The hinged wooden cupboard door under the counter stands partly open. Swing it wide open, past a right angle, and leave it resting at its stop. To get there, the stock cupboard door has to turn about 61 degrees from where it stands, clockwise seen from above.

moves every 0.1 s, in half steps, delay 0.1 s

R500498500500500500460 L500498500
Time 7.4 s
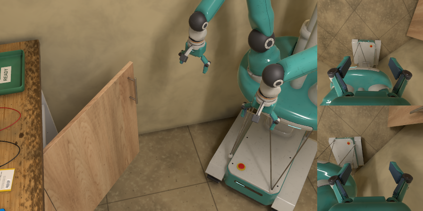C551 R537758516500600500415500553096e584659553 L589750439500600500415500552096e656669454

R490496500498500502460
R475492504497498504460
R452488506495498505460
R432484506493496507460
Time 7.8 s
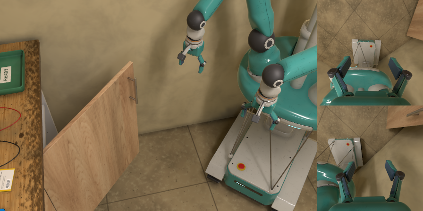C551 R534757516499600499414500552073e583659553 L589750439500600500415500552096e656669454

R413482507490496508460
R401478509490494510460
R395476510488494512463
R393476509488494512500
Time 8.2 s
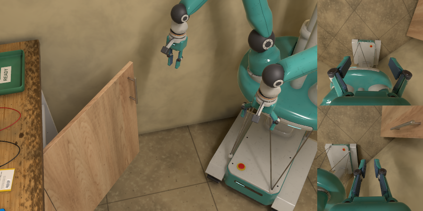C551 R514753518493599491413498549015e577661550 L589750439500600500415500552096e656669454

R393478509488494512500
R393482509488496512500
R393486509488496512500
R391490509488494512500
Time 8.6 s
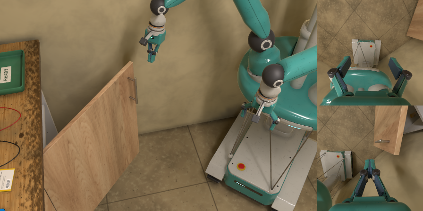C551 R490749520485597481411495546000e566666548 L589750439500600500415500552096e656669454

R391496509488494512500
R391500509488494512500
R397506508490496512500
R408512506490496512500
